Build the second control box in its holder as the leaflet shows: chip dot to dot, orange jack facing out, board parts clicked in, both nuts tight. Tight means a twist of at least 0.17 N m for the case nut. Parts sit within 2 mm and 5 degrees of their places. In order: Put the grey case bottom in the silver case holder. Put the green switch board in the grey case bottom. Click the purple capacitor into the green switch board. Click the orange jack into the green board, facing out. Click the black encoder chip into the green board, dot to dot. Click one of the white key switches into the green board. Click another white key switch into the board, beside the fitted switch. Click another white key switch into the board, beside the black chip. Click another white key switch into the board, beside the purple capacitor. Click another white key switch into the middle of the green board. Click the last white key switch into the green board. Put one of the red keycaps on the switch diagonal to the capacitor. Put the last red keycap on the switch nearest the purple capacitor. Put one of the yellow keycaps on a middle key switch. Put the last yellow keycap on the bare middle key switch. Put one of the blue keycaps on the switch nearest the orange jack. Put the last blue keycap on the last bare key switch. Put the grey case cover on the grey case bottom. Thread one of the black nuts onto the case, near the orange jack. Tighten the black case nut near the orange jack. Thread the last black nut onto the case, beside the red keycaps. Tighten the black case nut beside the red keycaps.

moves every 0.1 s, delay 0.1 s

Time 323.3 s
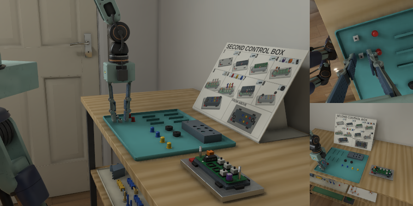C514 R469578518500600500593500536030e431431502

hold
hold
hold
hold
hold
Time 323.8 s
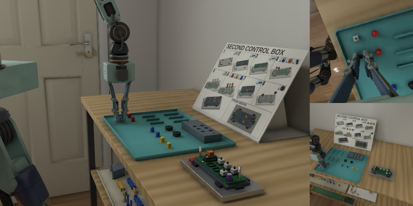C514 R469578518500600500593500536011e431431502

R500499499
R501493496
R505487492
R511484482
R517485471
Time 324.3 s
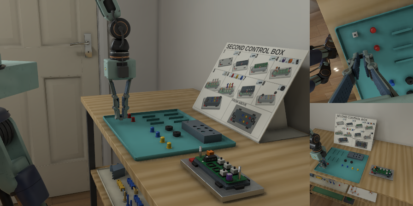C514 R471575515500600500593500537011e430429500

R522486462
R526487456
R527489455
R528490455
R527491455
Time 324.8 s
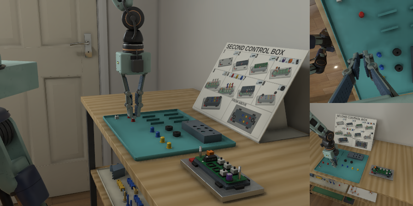C514 R485567493499600500593500536011e435425487

R527492455
R527494454
R527494454
R527494455
R528494454
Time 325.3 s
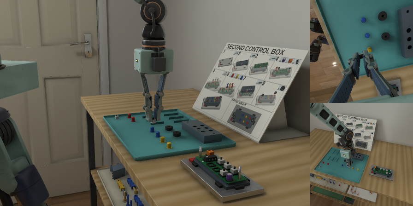C514 R500563469499600500593501536011e443426474

R528495453
R528496453
R528497453
R527498455
R527498455
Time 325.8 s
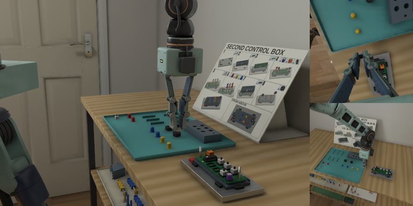C514 R516561443499600500593501536011e451433462

R528498453499500499500
R527500455
R524502460
R521504466
R516507473
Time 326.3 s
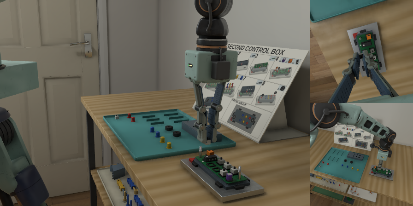C514 R531561420499600500593501536011e460444449

R510509484
R505509493
R502506498
hold
hold
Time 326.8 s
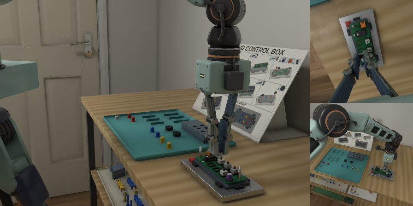C514 R535565414500600500593500536011e464452444

hold
R500507500
R500513500
R500516500
R500513500
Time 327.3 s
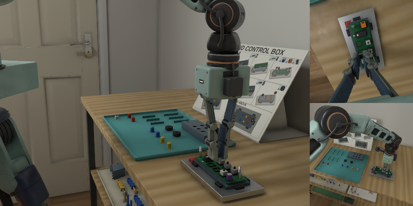C514 R535569414500600500593500536011e465453444

R500509500
R500506500
R500505500
R500504500
R500504500
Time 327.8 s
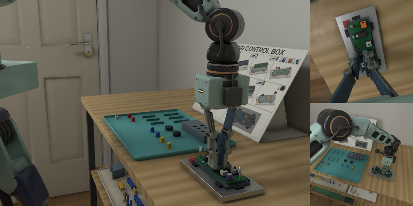C514 R535573414500600500593500536011e466456443

R500505500
R500507500
R500509500
R500510500
R500510500
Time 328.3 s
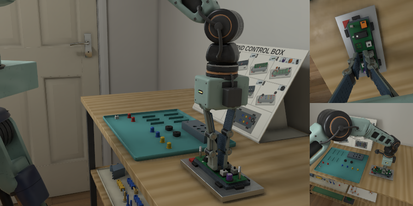C514 R535573414500600500593500536011e466456443

R500510500
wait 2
R500505500
R500501500500500501510
R500500500500499500504
R500499500
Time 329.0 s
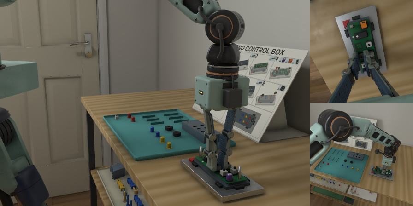C514 R535574414499600500593501536018e466456443

R499499500500500500500
R499499500
R500492501
R498484504500500500515
R491483515
